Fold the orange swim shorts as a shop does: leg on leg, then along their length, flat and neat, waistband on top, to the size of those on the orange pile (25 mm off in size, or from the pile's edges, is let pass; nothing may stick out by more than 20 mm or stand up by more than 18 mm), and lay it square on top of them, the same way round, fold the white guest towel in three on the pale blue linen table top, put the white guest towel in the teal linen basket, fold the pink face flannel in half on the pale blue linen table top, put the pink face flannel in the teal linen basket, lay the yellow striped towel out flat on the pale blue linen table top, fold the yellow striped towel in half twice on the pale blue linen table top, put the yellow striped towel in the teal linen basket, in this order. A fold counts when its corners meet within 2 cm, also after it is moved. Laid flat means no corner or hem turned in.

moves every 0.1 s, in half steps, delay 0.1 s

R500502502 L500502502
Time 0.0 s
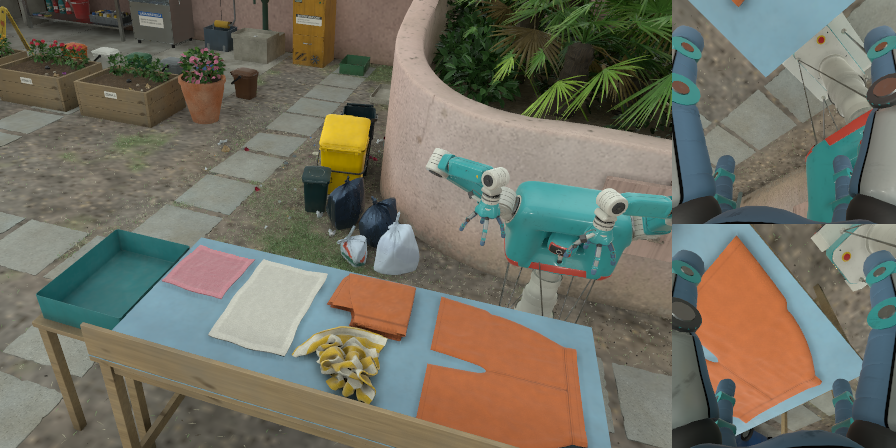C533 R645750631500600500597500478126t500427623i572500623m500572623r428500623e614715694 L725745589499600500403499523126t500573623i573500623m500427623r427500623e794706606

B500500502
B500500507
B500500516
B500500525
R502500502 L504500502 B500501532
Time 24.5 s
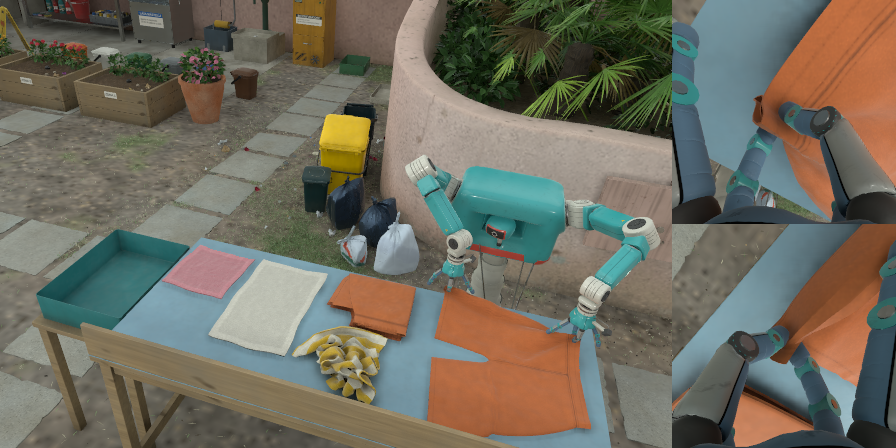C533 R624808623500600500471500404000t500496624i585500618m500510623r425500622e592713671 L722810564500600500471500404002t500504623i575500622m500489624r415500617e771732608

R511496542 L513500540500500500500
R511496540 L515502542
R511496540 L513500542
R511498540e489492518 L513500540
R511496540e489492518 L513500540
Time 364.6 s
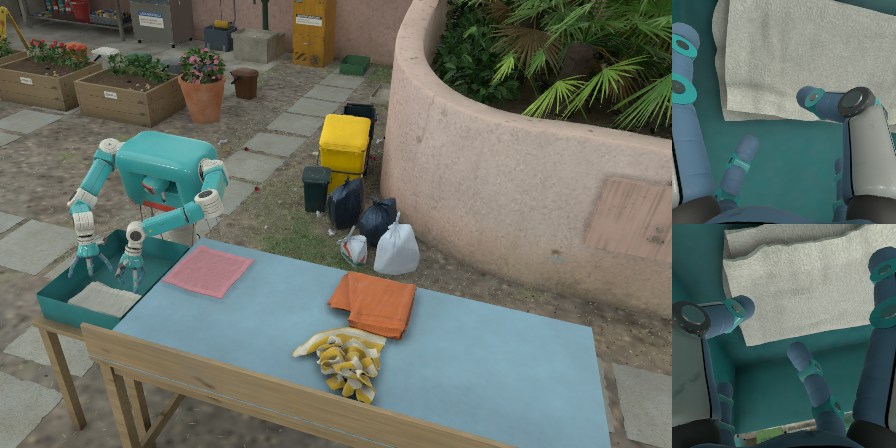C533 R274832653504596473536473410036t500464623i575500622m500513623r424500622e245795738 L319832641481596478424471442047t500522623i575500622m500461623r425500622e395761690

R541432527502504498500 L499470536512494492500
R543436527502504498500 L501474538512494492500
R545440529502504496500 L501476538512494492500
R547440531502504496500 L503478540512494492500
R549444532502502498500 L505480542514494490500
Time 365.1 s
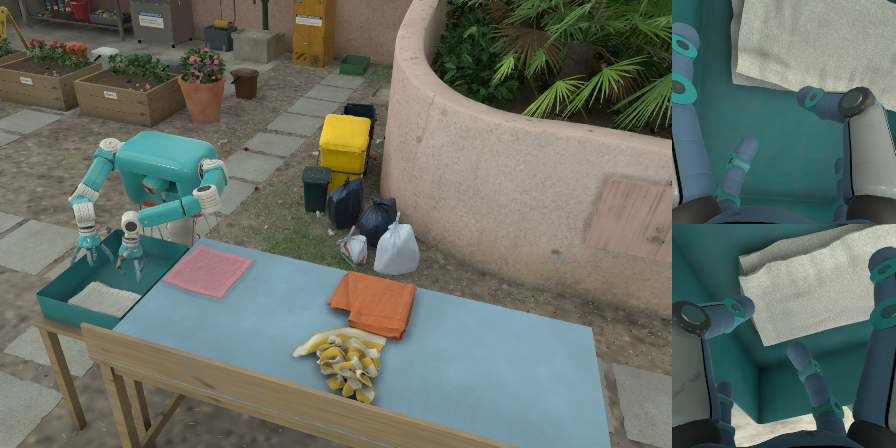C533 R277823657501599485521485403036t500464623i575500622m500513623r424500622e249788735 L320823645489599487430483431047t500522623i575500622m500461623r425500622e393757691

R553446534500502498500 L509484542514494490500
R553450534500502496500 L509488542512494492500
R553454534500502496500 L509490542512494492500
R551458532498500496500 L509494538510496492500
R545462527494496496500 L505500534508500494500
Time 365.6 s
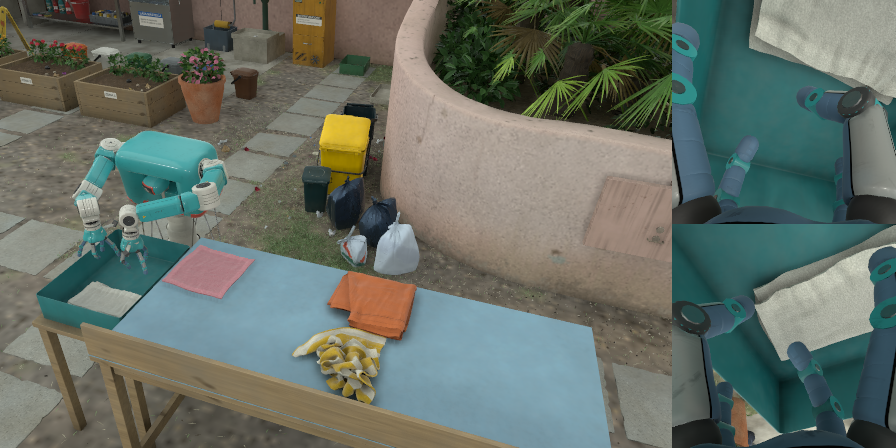C533 R282818663500600498506498400036t500464623i575500622m500513623r424500622e255783734 L324818651498600497438496422047t500522623i575500622m500461623r425500622e392754691

R539466521490492496500 L501502528
hold
R530468515
hold
hold
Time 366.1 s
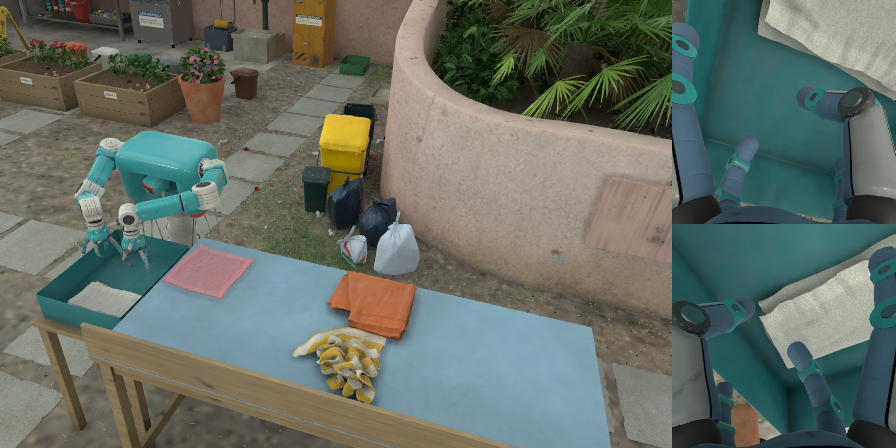C533 R284817665500600501502501400036t500464623i575500622m500513623r424500622e257783734 L325817653500600500439500420047t500522623i575500622m500461623r425500622e392753691

hold
hold
Lt500490500m500508500
hold
Lt500491500
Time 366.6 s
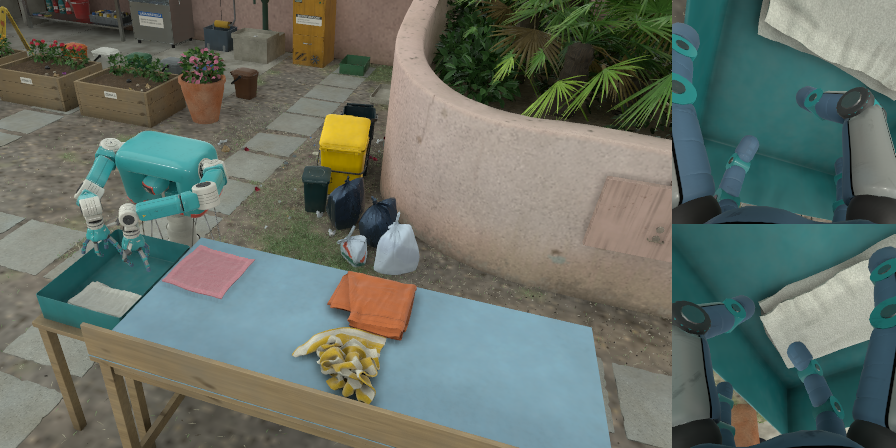C533 R284817665500600501502501400036t500464623i575500622m500513623r424500622e257783734 L325817653500600500439500421044t500519624i575500622m500462623r425500622e392753691

hold
hold
hold
hold
hold
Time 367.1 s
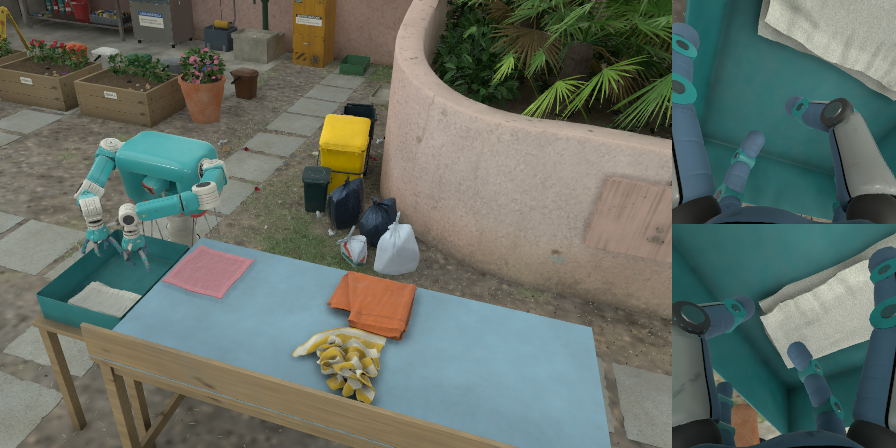C533 R284817665500600501502501400036t500464623i575500622m500513623r424500622e257783734 L325817653500600500439500421029t500511624i575500622m500469623r425500622e392753691

hold
Rt500505500m500497500
hold
hold
Rt500501500
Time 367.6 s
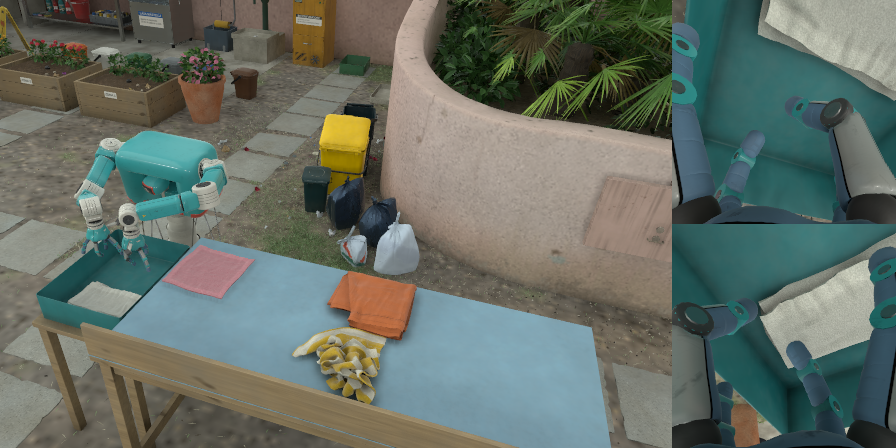C533 R284817665500600501502501400031t500467623i575500622m500511623r424500622e257783734 L325817653500600500439500421028t500510624i575500622m500469623r425500622e392753691

hold
hold
hold
hold
hold
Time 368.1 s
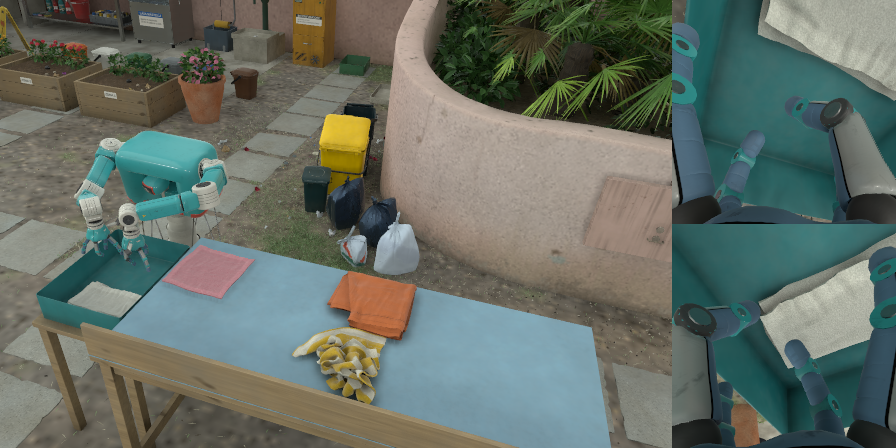C533 R284817665500600501502501400028t500469623i575500622m500510623r424500622e257783734 L325817653500600500439500421028t500510624i575500622m500469623r425500622e392753691

R526470509484484499500 L499506516500506500500
R520472505482480499500 L498508510498508502500
R514472502480478497500 L496508506496510502500
R512472500480476497500 L494508504494512502500
R512474498480474499500 L494510502492512502500
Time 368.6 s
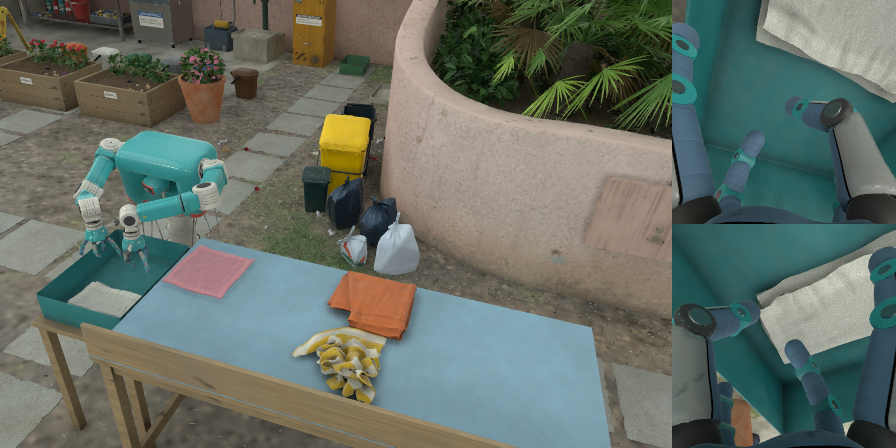C533 R282818664500600498507498400028t500469623i575500622m500510623r424500622e255783734 L325818651499600498438498422028t500510624i575500622m500469623r425500622e393754691

R512474498478474499500 L496510502492510504500
R512472498478474499500 L496510502494510504500e460526493
R512472496478474499500 L494508504494512502500
R512472496478474499500 L494508502492512502500
R516472497478474499500 L494510504494512502500
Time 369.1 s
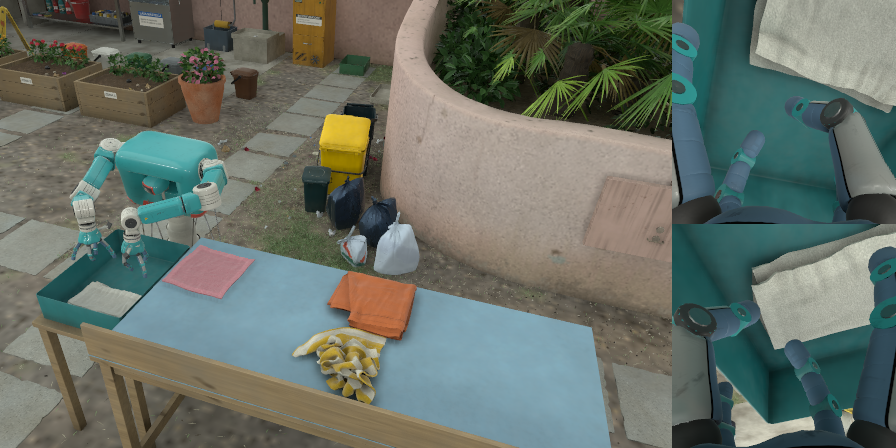C533 R276819659500600490519491402028t500469623i575500622m500510623r424500622e251785735 L324819646495599491434490426028t500510624i575500622m500469623r425500622e393754691

R520470499480476499500 L496510506496510502500
R522468501482478499500 L494506512496510502500
L495504516
hold
hold
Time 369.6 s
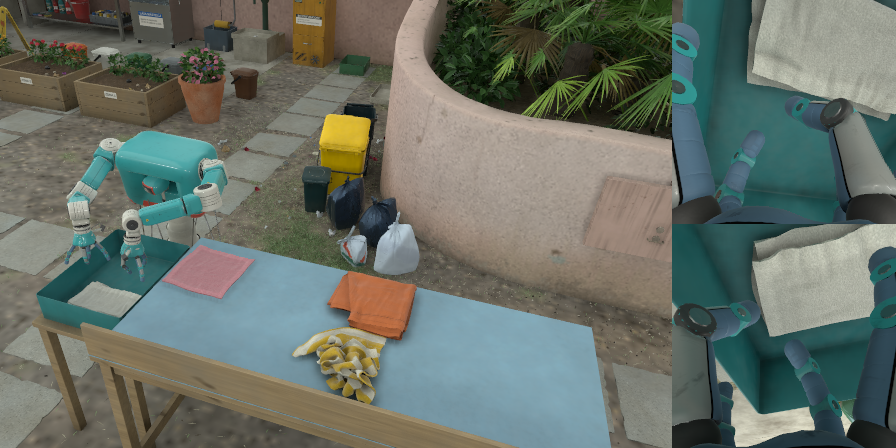C533 R272821656500599485528486405028t500469623i575500622m500510623r424500622e248786735 L324821643492599487431485429028t500510624i575500622m500469623r425500622e394755691

hold
hold
hold
R538462513 L495504524
hold
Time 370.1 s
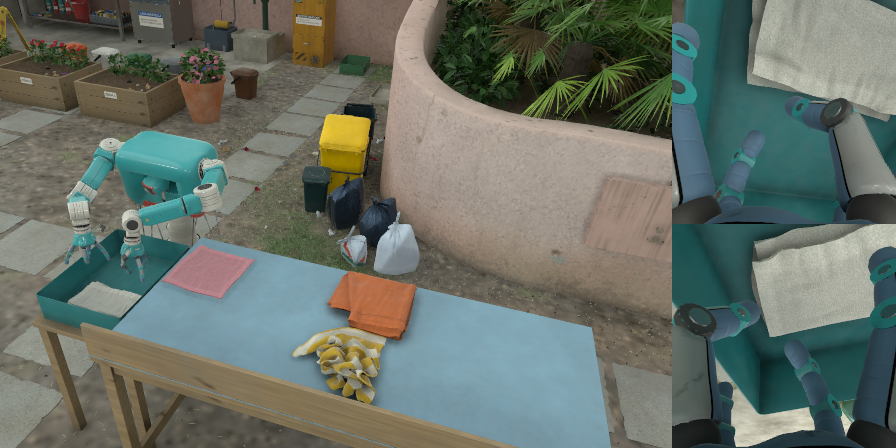C533 R272821656500599485528486405028t500469623i575500622m500510623r424500622e248786735 L324821643492599487431485429028t500510624i575500622m500469623r425500622e394755691

hold
L495504522
hold
R536464511 L495506522
R534472511e528478491 L495514522e458560487
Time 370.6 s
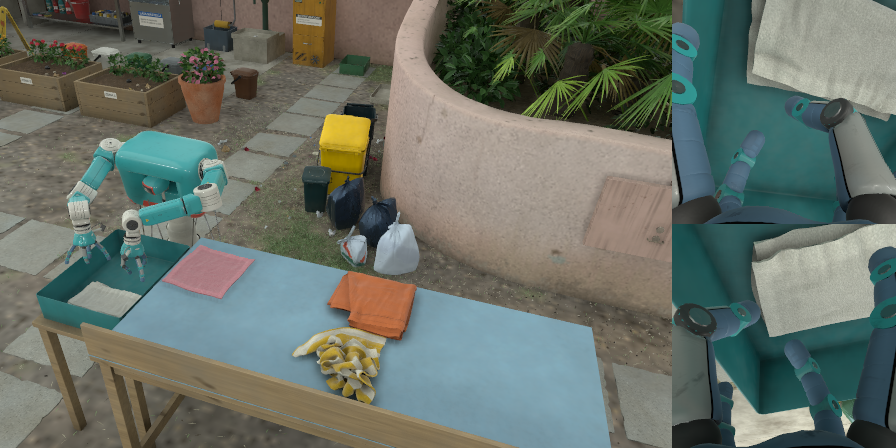C533 R272821656500599485528486405028t500469623i575500622m500510623r424500622e248786735 L324821643492599487431485429028t500510624i575500622m500469623r425500622e394755691

R532488509486488498500e528498489 L495528520502506500500e461592483
R530508509e530520487 L497546518e461614481
R528520509488490496500e532530489 L497554516502504500500e459614483
R526520509490490496500e528526489 L497552516e458602485
R524518509490492498500e524524485 L496546514e458590487
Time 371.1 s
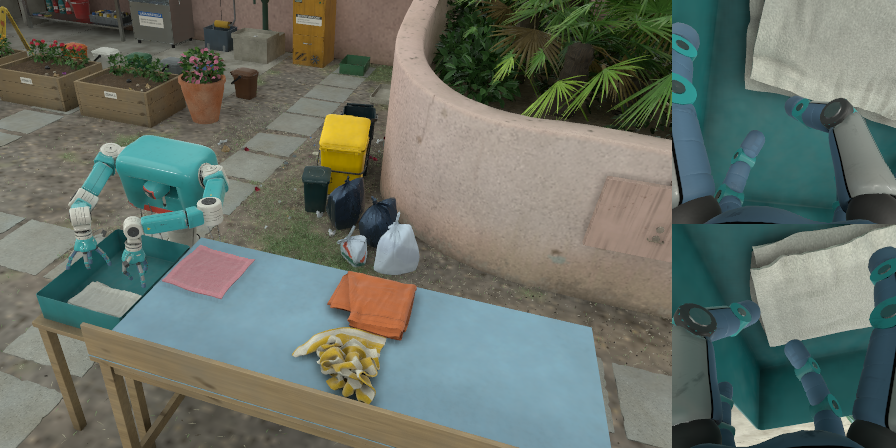C533 R272829656500599485528486405028t500469623i575500622m500510623r424500622e248795734 L324829643492599488431486429028t500510624i575500622m500469623r425500622e395772689

R522512507e522522485 L496542512500502500500e458584487
R522510507490492498500e520520485 L496536510e458576487
R520516507e517522483 L496540510e460578487
R518516505490494498500e515524484 L498540508e462578487
R514518506e515526484 L498538506e462578487
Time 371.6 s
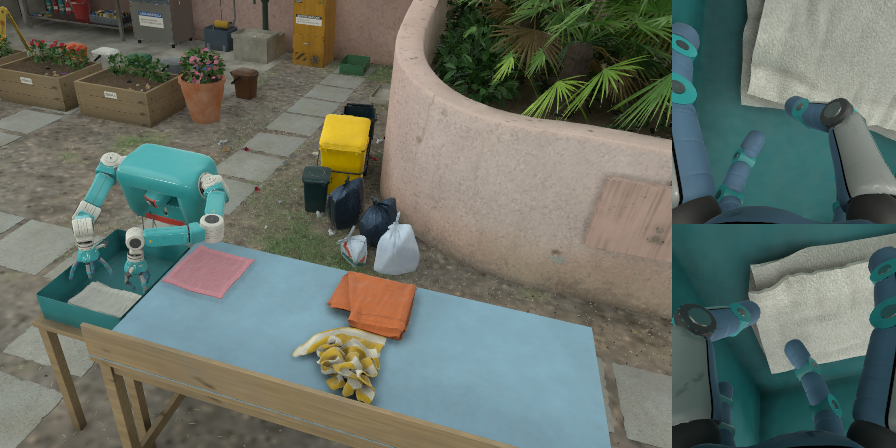C533 R272841656500599486528486405028t500469623i575500622m500510623r424500622e248810733 L324841643492599488431486429028t500510624i575500622m500469623r425500622e396791686

R512512508492496498500e515524484 L500532506498500502500e462574487
R514502508e515516484 L500520506e462566489
R514486508e516494486 L500504506e460544491
R514480508492494500500
hold
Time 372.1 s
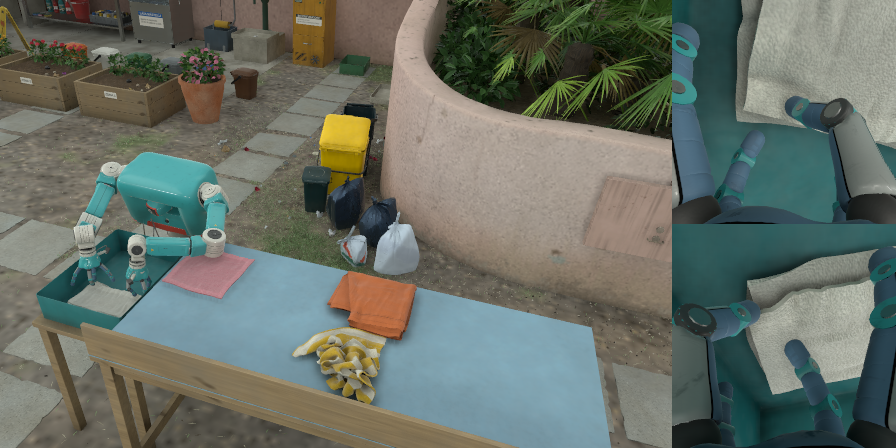C533 R272848656500599485527486405028t500469623i575500622m500510623r424500622e248822731 L324848643491599487431485429028t500510624i575500622m500469623r425500622e396805684

R512486506 L500502504
hold
hold
R512490508 L500504504
R512496506 L500510502
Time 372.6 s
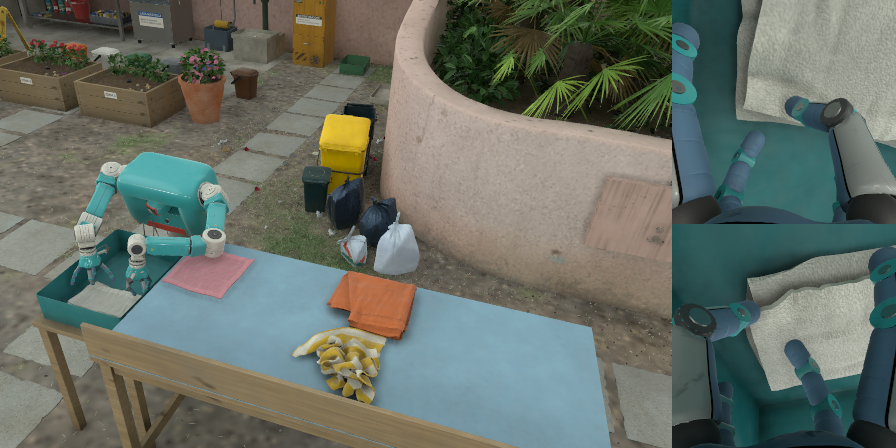C533 R272847656500599484528485405028t500469623i575500622m500510623r424500622e248822731 L324848643491599487431484429028t500510624i575500622m500469623r425500622e396805684

R514500506 L500514502
R514502506 L500514502
R514502508 L500514502
R512500506 L502514502
R514498506 L502514502
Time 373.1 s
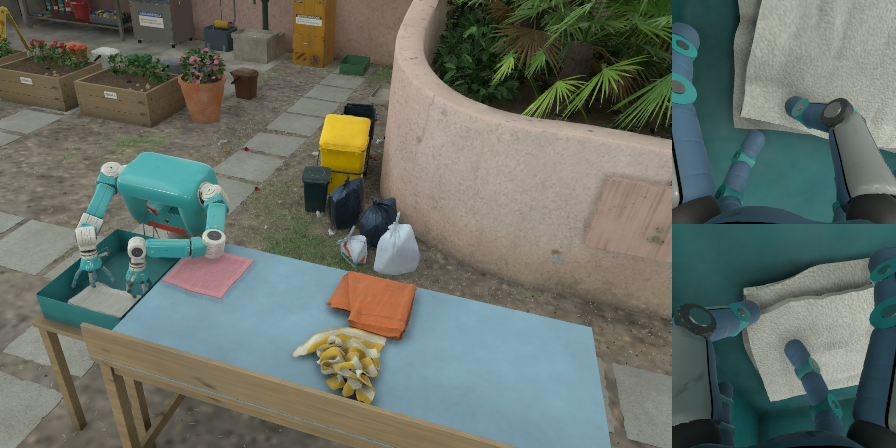C533 R273851656500599484528485405028t500469623i575500622m500510623r424500622e248824731 L324851642491599487431485429028t500510624i575500622m500469623r425500622e396807684

R514496506 L500510502
hold
hold
hold
L500500504
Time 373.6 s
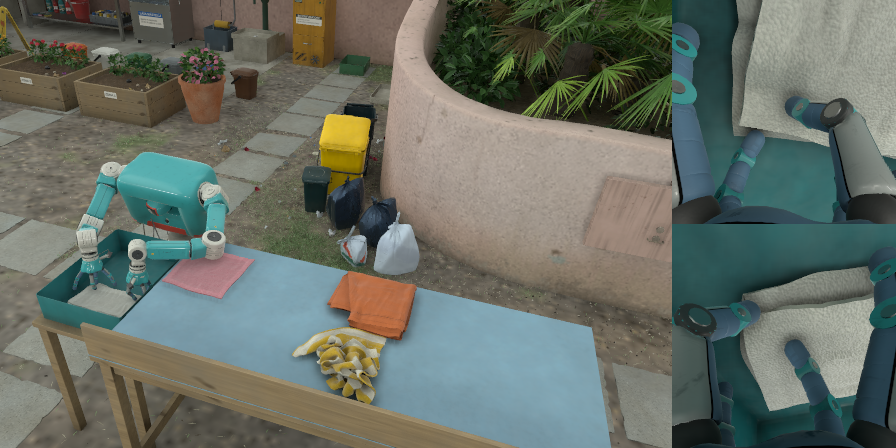C533 R273853656500599484528485405028t500469623i575500622m500510623r424500622e249825732 L324853642491599487431485429028t500510624i575500622m500469623r425500622e396808684

hold
R510486506
R510488506
R512486506
hold
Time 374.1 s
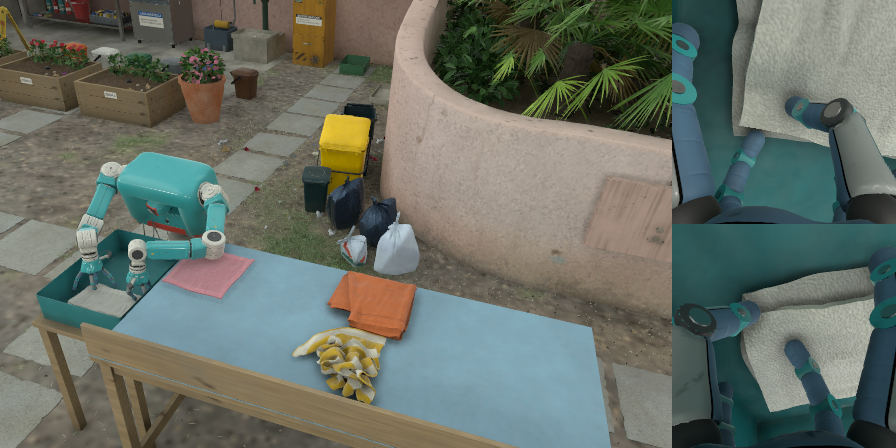C533 R273854656500599484528485405028t500469623i575500622m500510623r424500622e249825732 L324853642491599487431485429028t500510624i575500622m500469623r425500622e395808684

hold
R512484508
R512484510
R512486512
R512486512496498498500
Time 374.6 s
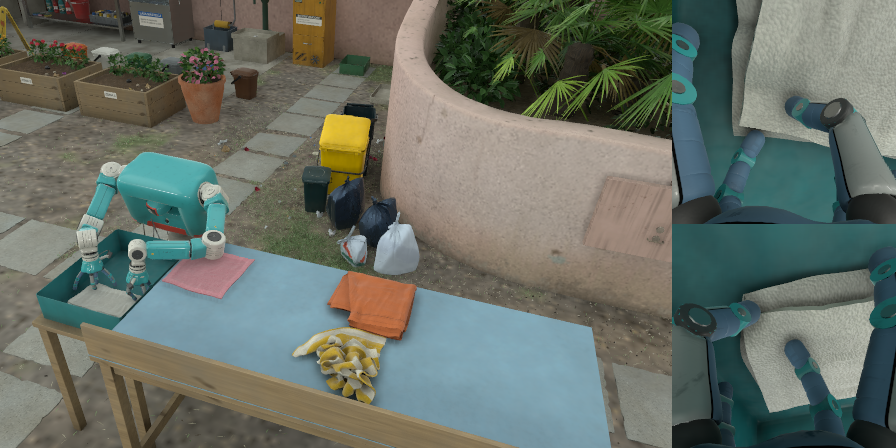C533 R273854656500599484528485405028t500469623i575500622m500510623r424500622e249826732 L324853642491599487431485429028t500510624i575500622m500469623r425500622e395808684

R512486510
R514484510
hold
hold
hold
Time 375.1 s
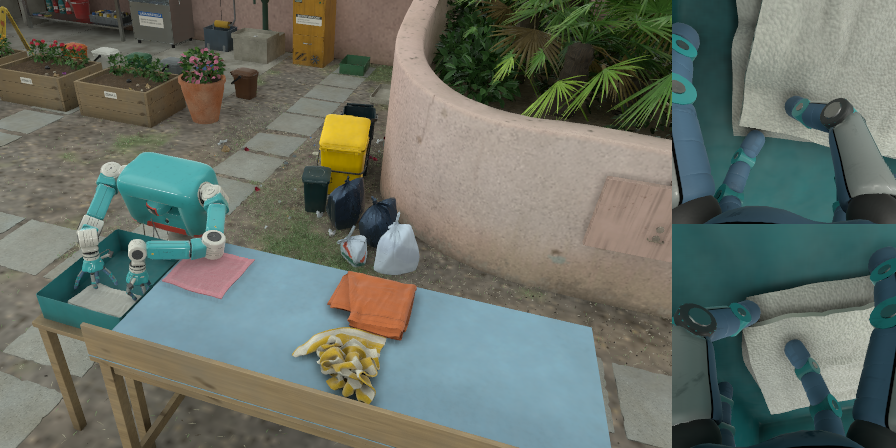C533 R274854658500599485527485405028t500469623i575500622m500510623r424500622e249826732 L324853642491599487431485429028t500510624i575500622m500469623r425500622e395808684

Rt500509502m500497500
hold
Rt500511501
Rt500514498
Rt500516496
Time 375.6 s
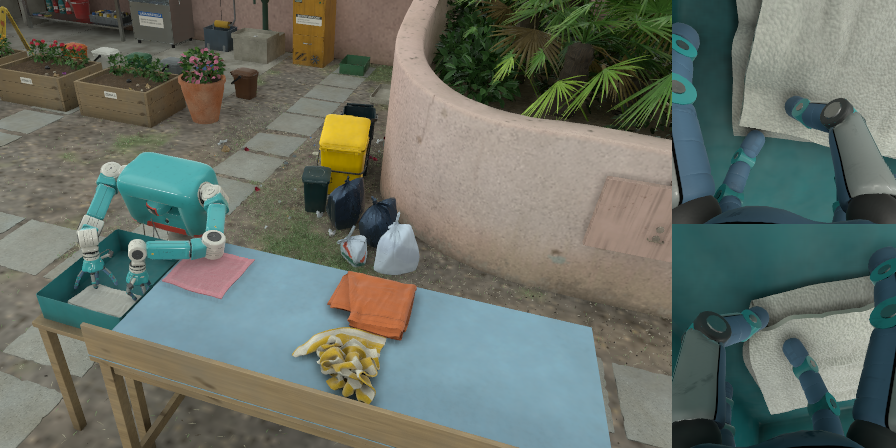C533 R274854658500599485527485405017t500477625i575500622m500508623r424500622e249826732 L324853642491599487431485429028t500510624i575500622m500469623r425500622e395808684

Rt500516495
Rt500515494
hold
hold
hold
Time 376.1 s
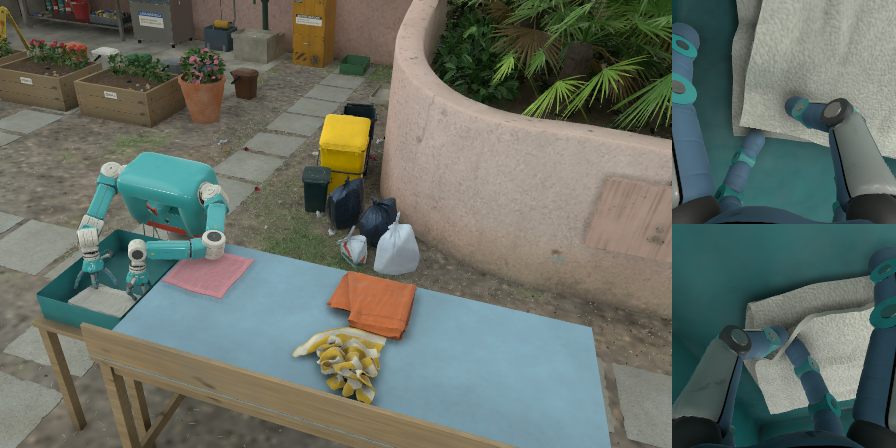C533 R274853658500599485527485405002t500495621i575500622m500511625r424500622e249826732 L324853642491599487431485429028t500510624i575500622m500469623r425500622e395808684

hold
Lt500496499m500506501
hold
Lt500497500m500507501
Lt500499500m500508499
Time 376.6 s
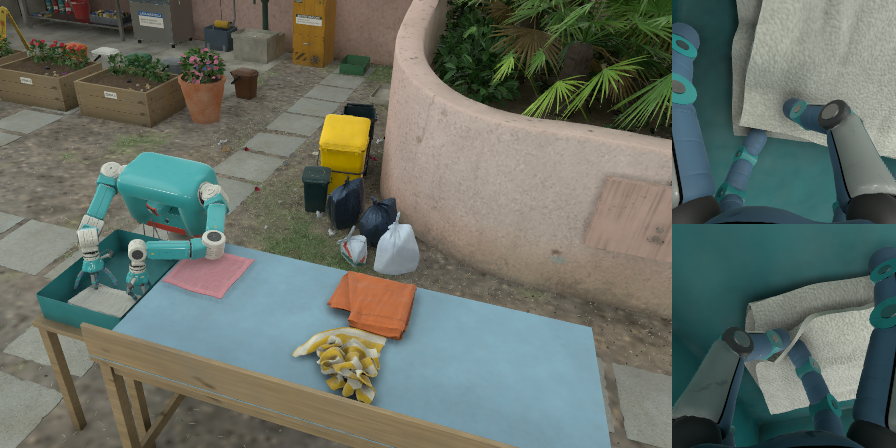C533 R274854658500599485527485405002t500497621i575500622m500512625r424500622e249826732 L324853642491599487431485429022t500508623i575500622m500472624r425500622e395808684

Lm500509499
Lm500509498
Lm500509498
Lm500509497
Lm500509497
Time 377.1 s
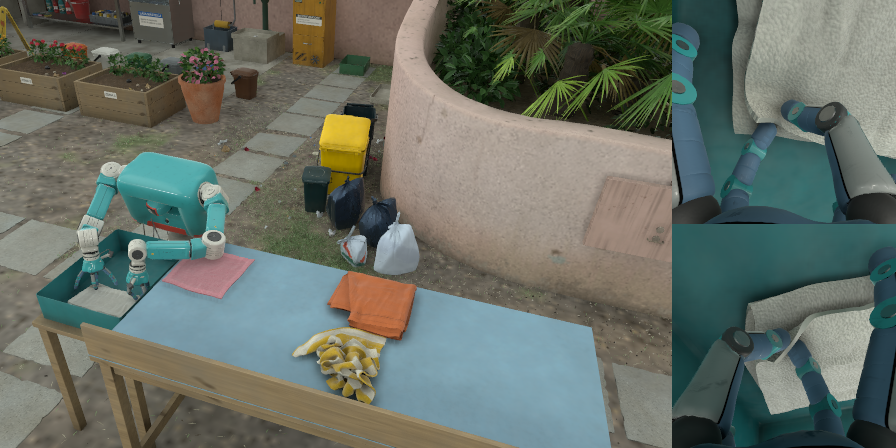C533 R274854658500599485527485405002t500497621i575500622m500512625r424500622e249826732 L324853642491599487431485429009t500507623i575500622m500484623r425500622e395808684

Lm500509497
Lm500508497
Lm500509497
Lm500509496
R510484506 L500496504m500509496
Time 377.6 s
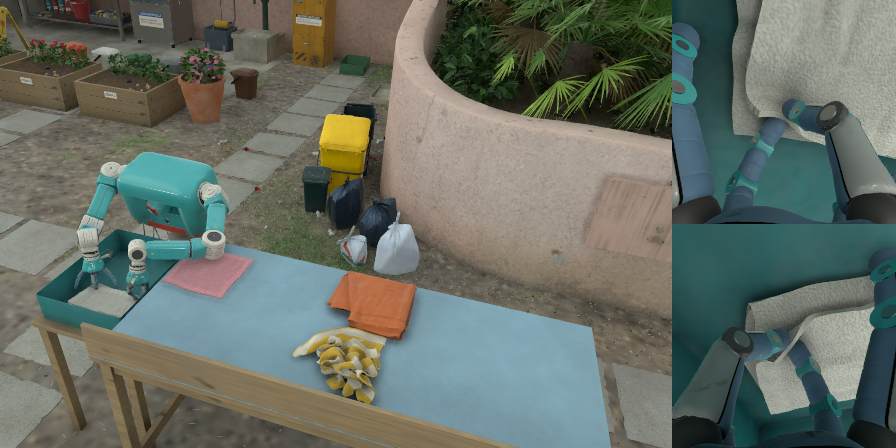C533 R274854658500599485527485405002t500497621i575500622m500512625r424500622e249826732 L324853642491599487431485429002t500508624i575500622m500493621r425500622e395808684

R510480506 L500494504
R510476506 L502490506
R510474508 L502488506
R510474510 L500488506
R510476510 L500490508
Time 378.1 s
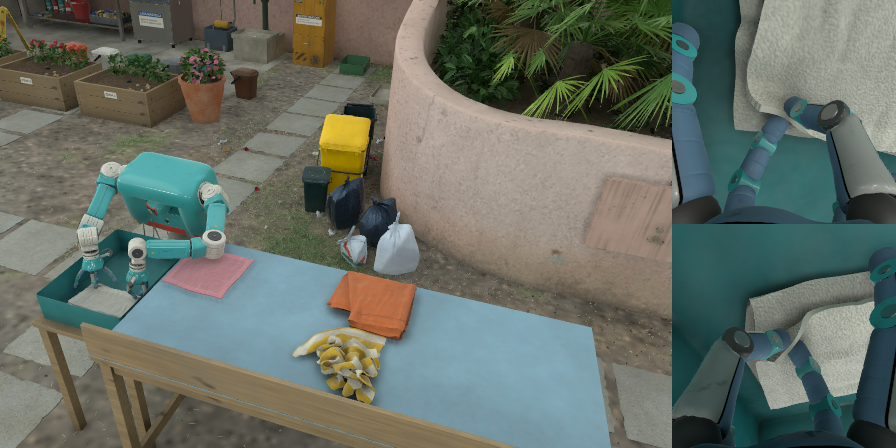C533 R274852658500599485527485405002t500497621i575500622m500512625r424500622e249825732 L324851642491599487431485429001t500509624i575500622m500495620r425500622e396807684

L502492510
R512484510 L502496512
R512486512 L502498514
R512488516 L505498516
R512490516498498500500 L504498514
